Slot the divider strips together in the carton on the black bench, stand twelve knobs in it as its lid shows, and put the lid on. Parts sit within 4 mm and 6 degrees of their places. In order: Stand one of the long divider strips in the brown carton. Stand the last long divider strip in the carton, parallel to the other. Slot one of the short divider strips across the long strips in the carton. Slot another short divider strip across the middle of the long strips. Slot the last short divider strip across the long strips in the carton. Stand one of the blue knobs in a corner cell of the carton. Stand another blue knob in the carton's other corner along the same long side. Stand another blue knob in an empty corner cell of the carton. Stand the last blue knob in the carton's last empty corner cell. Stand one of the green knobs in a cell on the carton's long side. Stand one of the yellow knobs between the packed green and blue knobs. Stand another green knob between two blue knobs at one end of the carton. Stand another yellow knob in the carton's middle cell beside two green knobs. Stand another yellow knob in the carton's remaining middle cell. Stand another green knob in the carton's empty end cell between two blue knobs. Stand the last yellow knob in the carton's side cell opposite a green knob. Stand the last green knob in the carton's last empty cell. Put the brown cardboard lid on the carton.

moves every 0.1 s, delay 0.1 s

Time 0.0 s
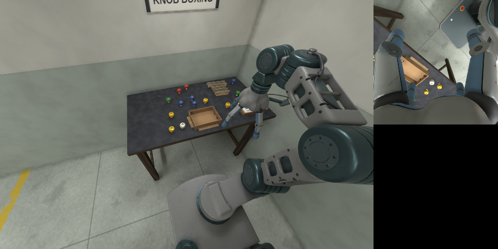C551 R564607344500600500404500471160t500407658i593500658m500593658r407500658e568550274

hold
R500497500
R500491500e500491500
R500485500e499484500
R499484500e499482500
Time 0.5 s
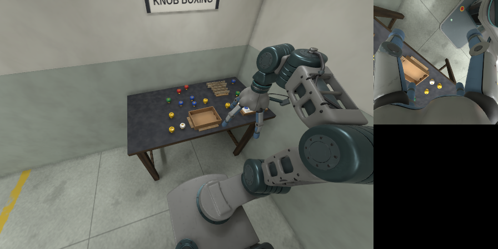C551 R564606344500600500404500471160t500407658i593500658m500593658r407500658e568551275

R500489500e500489500
hold
R500500500
hold
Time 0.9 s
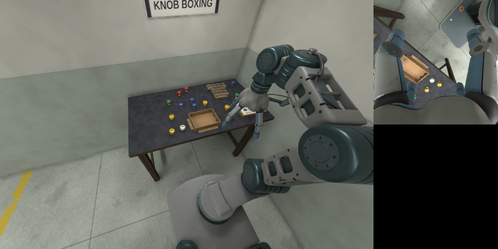C551 R564607344500600500404500471160t500407658i593500658m500593658r407500658e568550274

hold
R493508511500497502500t500507500i493500500m500493500r507500500
R485518522500493503500t500512500i488500500m500488500r512500500
R479526530499490503500t500511500i489500500m500489500r511500500
R477530532499489503500t500511499i489500499m500490499r510500499
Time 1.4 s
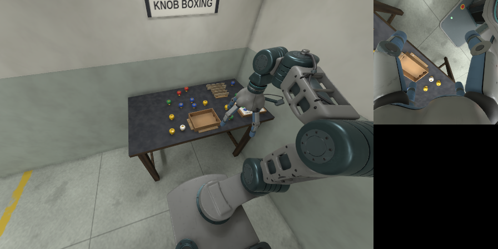C551 R561610349498600500406498466154t500414658i587500658m500587658r413500658e568550279

R476532532500489503500t500511500i489500500m500489500r511500500
R476535531501488502500t500511500i489500500m500489500r511500500
R476538530502488500500t500512500i489500500m500489500r511500500
R477540529502488499500t500511500i489500500m500489500r511500500
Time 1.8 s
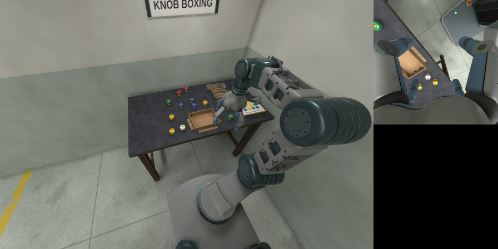C551 R551624362494600497413493451126t500428658i573500658m500573658r427500658e566549293

R478542526502487498500t500512500i489500500m500489500r511500500
R480542523502486497500t500512500i489500500m500489500r511500500
R483538518503488497500t500512500i489500500m500489500r511500500
R488530514503491497500t500512500i488500500m500488500r512500500
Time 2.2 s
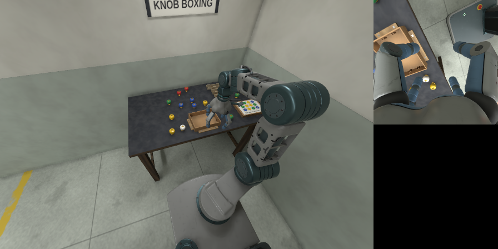C551 R542641373497600498424496436098t500443658i560500658m500561658r439500658e561551309

R494517507502494498500t500512500i488500500m500488500r512500500
Rt500512500i488500500m500488500r512500500
Rt500513500i487500500m500487500r513500500
R500500500t500513500i487500500m500487500r513500500
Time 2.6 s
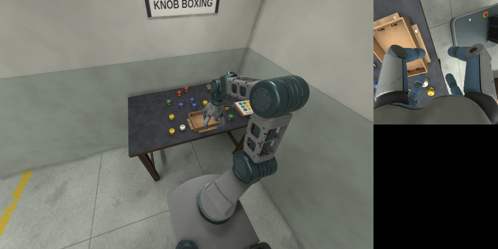C551 R539649377500600500430499428069t500459658i546500658m500547658r453500658e558552315

Rt500513500i487500500m500487500r513500500
Ri487500500m500487500r513500500
Rt500506500i487500500m500487500r513500500
Rt500508497i489500496m500489496r511500496
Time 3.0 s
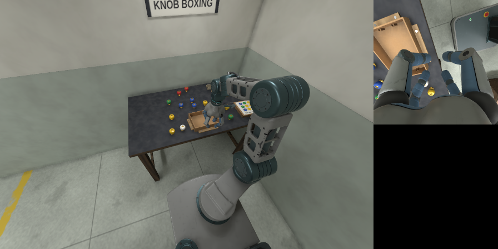C551 R539650377500600500430500429038t500474658i531500658m500531658r469500658e558552315

Rt500502499i496500499m500496499r504500499
Rt500508497i488500495m500487495r513500495 B495500495
Rt500498501i502500501m500502501r498500501 B484500482
Rt500504498i493500497m500493497r507500497 B470501465
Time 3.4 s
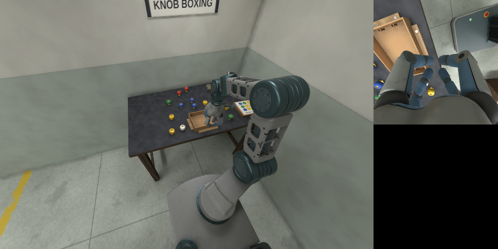C551 R539650376500600500430500429021t500480656i520500656m500520656r480500656e558552314

R502498498t500496502i505500503m500505503r495500503 B457502450
R502499499500501500500r497500502 B448503441
R501499499 B443503436
Ri502500501m500502501 B441504435
